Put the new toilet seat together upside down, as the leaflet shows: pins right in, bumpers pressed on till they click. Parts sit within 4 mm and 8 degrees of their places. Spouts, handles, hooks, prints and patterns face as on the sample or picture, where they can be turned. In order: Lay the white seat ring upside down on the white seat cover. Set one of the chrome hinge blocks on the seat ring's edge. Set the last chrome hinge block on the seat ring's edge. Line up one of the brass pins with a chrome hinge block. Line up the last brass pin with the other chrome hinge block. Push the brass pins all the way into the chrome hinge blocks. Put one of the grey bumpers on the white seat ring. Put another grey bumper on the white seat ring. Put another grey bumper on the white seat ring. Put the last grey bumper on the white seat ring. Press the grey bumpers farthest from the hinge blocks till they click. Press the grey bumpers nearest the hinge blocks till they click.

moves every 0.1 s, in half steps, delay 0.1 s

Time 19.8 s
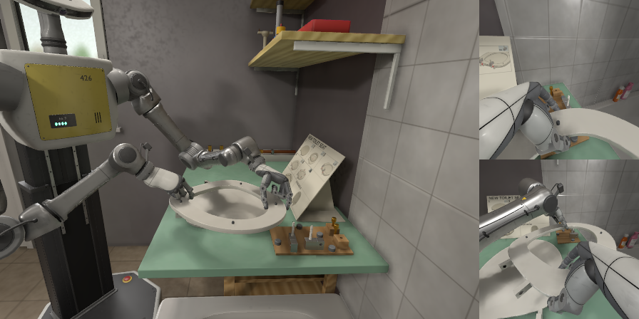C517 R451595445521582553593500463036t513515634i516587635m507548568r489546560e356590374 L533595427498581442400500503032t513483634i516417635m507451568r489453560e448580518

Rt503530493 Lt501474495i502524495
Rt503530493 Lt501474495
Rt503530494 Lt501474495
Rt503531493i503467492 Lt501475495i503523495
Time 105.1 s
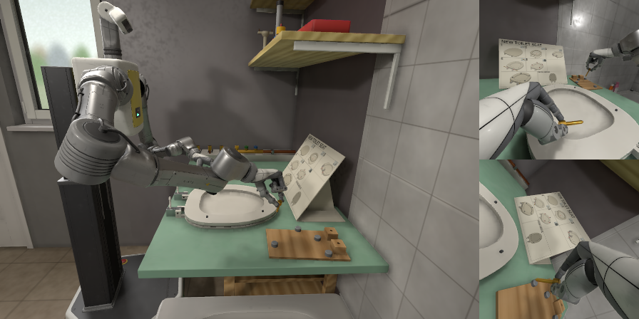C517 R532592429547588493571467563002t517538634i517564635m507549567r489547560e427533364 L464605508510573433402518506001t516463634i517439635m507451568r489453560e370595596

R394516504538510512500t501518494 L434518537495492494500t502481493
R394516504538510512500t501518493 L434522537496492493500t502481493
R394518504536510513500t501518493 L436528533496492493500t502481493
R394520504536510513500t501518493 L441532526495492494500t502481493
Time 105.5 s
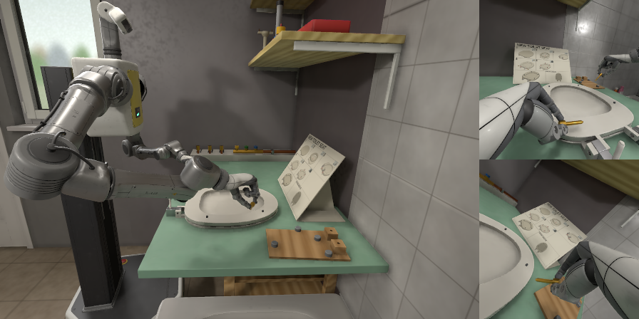C517 R510595431540590515578458547002t517538634i517564635m507549567r489547560e404540361 L451610516518571431403523499001t516463634i517439635m507451568r489453560e347592597

R395522505537512515500t501518494 L451534519495494496500t502481493
R395524505535512515500t501518494 L464534512498496496500t502481493
R395524507535510515500t501518494 L476526506498496496500t502481493
R397526506535508515500t501518494 L488518502t502481493
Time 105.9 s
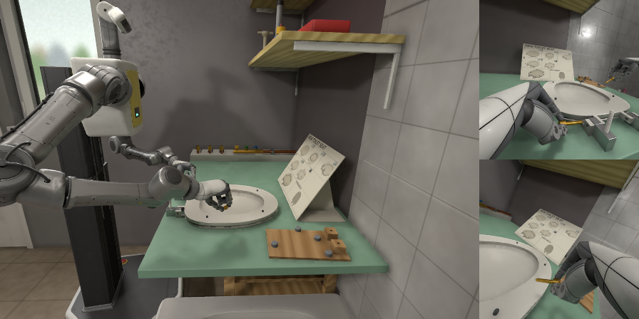C517 R487599433533588535585456529002t517538634i517564635m507549567r489547560e380547364 L442616519523568431404526494001t516463634i517439635m507451568r489453560e331587594

R397528506534508518500t501518493 L496508500t502481493
R398532508535510520500t501518493 Lt502481493
R402536511535508520500t501518493 L498500501t502481493
R404540512533508519500t501518494 Lt502481493
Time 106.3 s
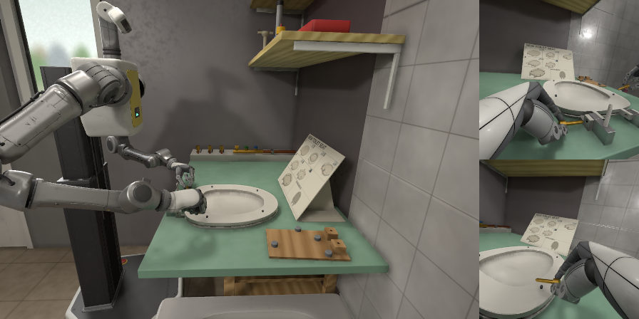C517 R465605435526579555592462512002t517538634i517564635m507549567r489547560e358547370 L441618519524568430404527493001t516463634i517439635m507451568r489453560e328587592

R413542514527506517500t500518494 Lt502481493
R424542515522504516500t500518494 Lt502481493
R441540513517502511500t501518494 Lt502481493
R461536511511502508500t501518493 Lt502481493
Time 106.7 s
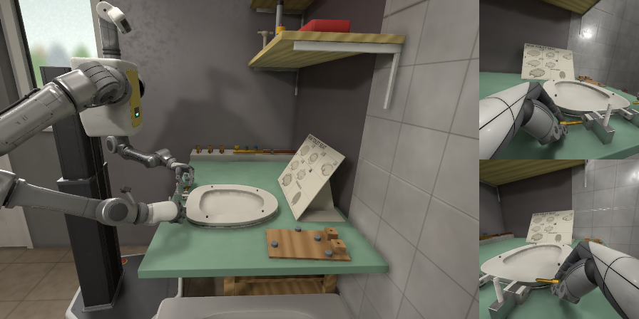C517 R448614438520570568596471502002t517538634i517564635m507549567r489547560e344546376 L441618519524568430404527493001t516463634i517439635m507451568r489453560e328586592

R478528509t500518493e488514515 Lt502481493
R489516508501500502500t500518493e495512512 Lt502481493
R496508505501500502500t500518494e500506504 Lt502481493
Rt500518494 Lt502481493
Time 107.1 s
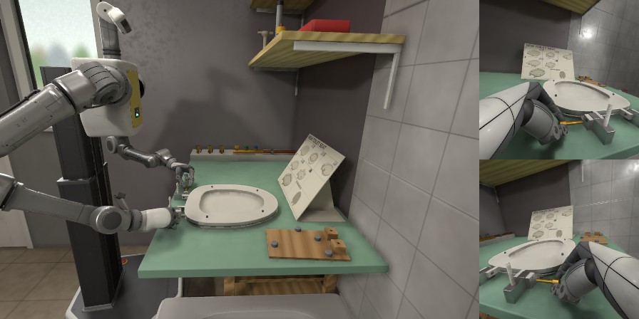C517 R443619440519568571597474500002t517538634i517564635m507549567r489547560e341548379 L441618519524568430404527493001t516463634i517439635m507451568r489453560e328587592

Rt500518494 Lt502481493
Rt500518493 Lt502481493
Rt500518493 Lt502481493
Rt500518493 Lt502481493
Rt500518494 L501500502t502481493
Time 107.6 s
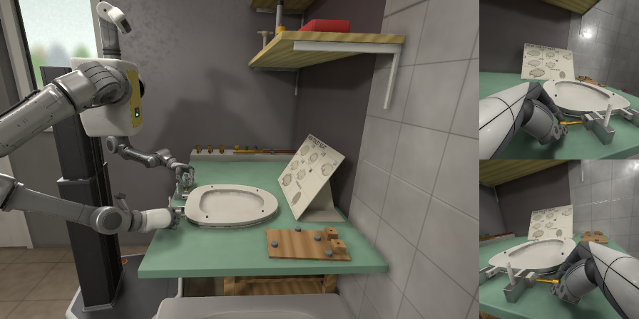C517 R443619440518568571597474500002t517538634i517564635m507549567r489547560e341548379 L441618519524568430404527493001t516463634i517439635m507451568r489453560e328587592

R503500501t500518494 L503500501t502481493
Rt500518494 Lt502481493
Rt500518494 Lt502481493
Rt500518493 Lt502481493
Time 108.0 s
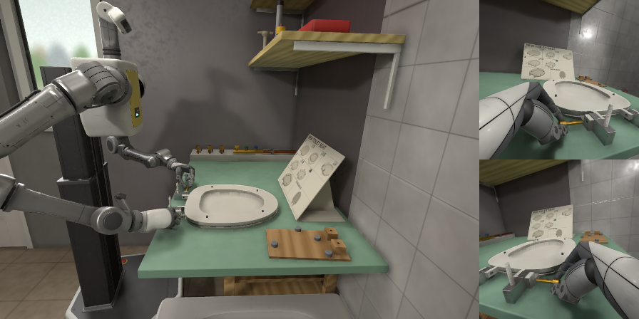C517 R444619440518568571597474500002t517538634i517564635m507549567r489547560e342548379 L441618519524568430404527493001t516463634i517439635m507451568r489453560e328587592

Rt500518493 Lt502481493
Rt500518493 Lt502481493
R499498503t500518494 L500500500t502481493
R500498504500498500500t500518494 L501500497t502481493
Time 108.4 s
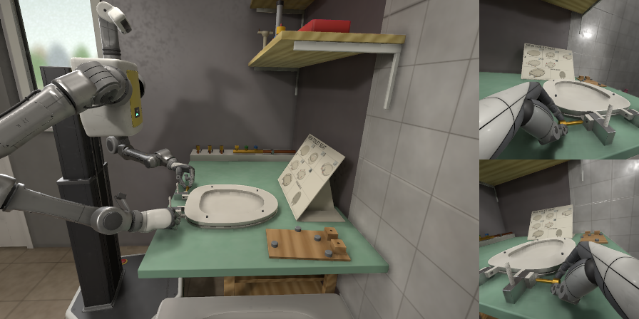C517 R444619440518568571597474500002t517538634i517564635m507549567r489547560e342548379 L441618519524568430404527493001t516463634i517439635m507451568r489453560e328587592

R499498507t500518494 L502500495498502501500t502481493
R500498509502498499500t500518493 L501500493t502481493
R499498512t500518493 L501500493498502501500t502481493
R500498513t500518493 L502498490t502481493
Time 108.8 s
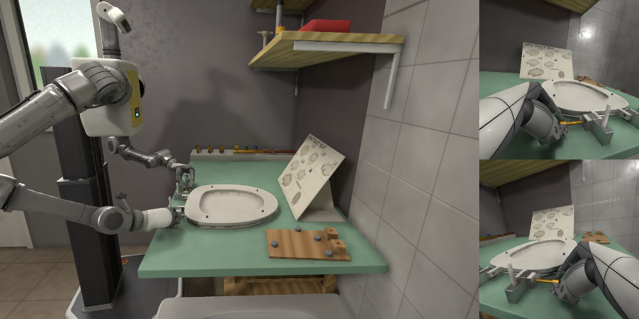C517 R444619441518567572597474501002t517538634i517564635m507549567r489547560e342548379 L441618517523567430404526494001t516463634i517439635m507451568r489453560e329587592

R498498514t500518494 L501498488t502481493
R499498516t500518494 L500500487t502481493
R499498519t500518494 L501500484t502481493
R499498519t500518494 L501500484t502481493
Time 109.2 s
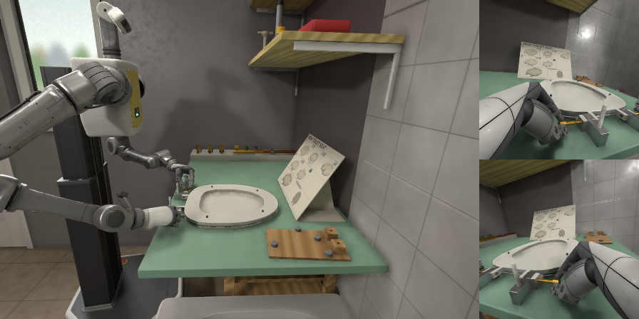C517 R444619444518567572597474501002t517538634i517564635m507549567r489547560e342550380 L441618514522567429404526494001t516463634i517439635m507451568r489453560e329588590

R499498516t500518493 L501500488t502481493
R501498511t500518493 L500500491t502481493
R500500509t500518493 Lt502481493
Rt500518494 Lt501487495
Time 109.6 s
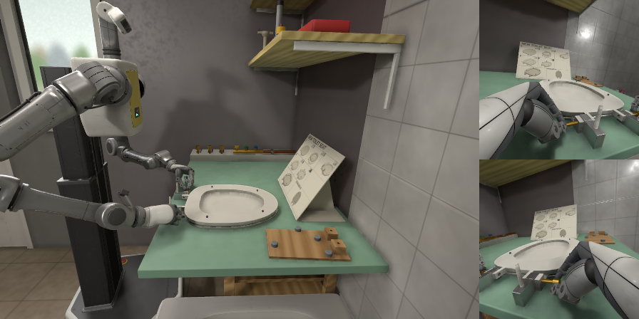C517 R443619446518568572597474501002t517538634i517564635m507549567r489547560e341551381 L442618512522567429404526494000t517457632i518444634m507451568r489453560e330589587

Rt500518494 Lt501486495
R501498506t500518494 Lt501487495
Rt501522491i504477490m500500501 L501502497t501484494i503517492
R500498513t503534483i507466482r500499501 L500504491498500501500t501483494i503518492r500501501
R501498520t504538480i508462478 L501504484t501482493i503519491
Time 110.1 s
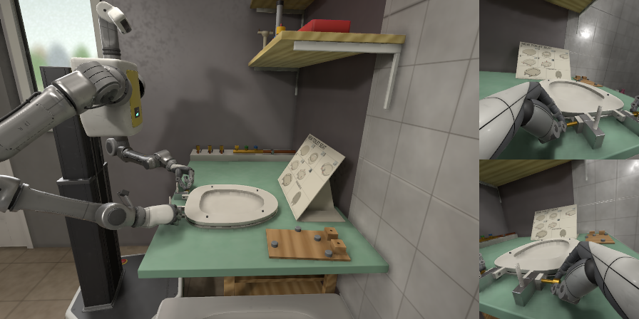C517 R443619447518568572597474501002t517538634i517563635m507549568r489547560e341551381 L442618512522567429404526494000t518456632i521446634m507451568r489453560e330589587

R500498522t504539480 L502502483t501482493i499518491
R500498522t504538480i508462478r500500499 L501498484t499505502i496494502m499502513r500503511
R500498525t504538480 L500500482t499501501i498499500m499502512
R500498527500500500500t504538480 L499500480500500500500t500492498i500507497m500500507r500501506
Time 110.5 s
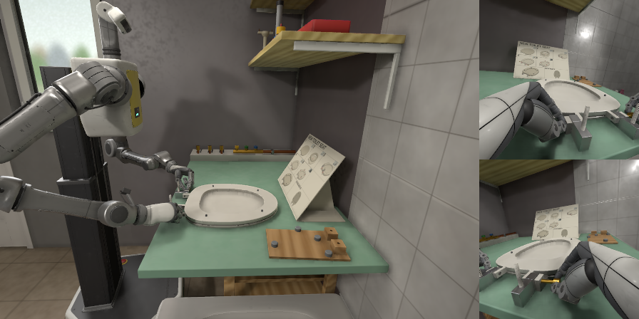C517 R443619450518568571597474501000t517540633i517563635m507549568r489546560e341553383 L442618508522567429404526494000t517458633i519445634m507454575r489456566e330590584

R500500530t504537481m500500499 L500502475t500501501i499495502m500500502r500500502
R501506524498502501500t503529484i506472483 L503500476i499494502m500500502
R500504518t503530484i506471483 L502500478i499492503m500500502
R499504519t499495503i498509503m499498513r500497512 L501500477i498491503
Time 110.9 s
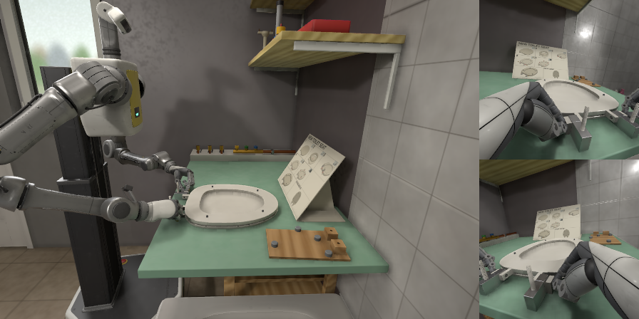C517 R443618454518568571597474500000t518546631i518556632m507549567r489546560e340555385 L442618506523568430404526494000t517460635i518445634m507454580r489457571e329590580

R499504521t500507498i501494498m500498511r500497510 L503500476t500499500i498490503
Rt501514495i503486494m500500506r500499505 L503500476498502501500i498489503
Rt500507497i502491496m500501498r500501498 Li498489503
Rt499502500i500496499m500500497 Li498488503
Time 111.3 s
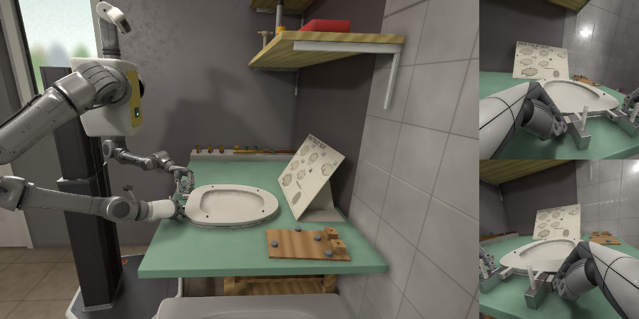C517 R443619454518569570597474500000t518548631i519558633m507547577r489544568e340555385 L442618505523569431404526494000t517459635i518444635m507453580r489457571e329590579

Rt499498501i499500500
Rt499498501 Lt500499499i498487503
R501500502500500500500t499498501m500500501r500500501 L501500502500500500500i498487503
Rt499498501 Lt500501500
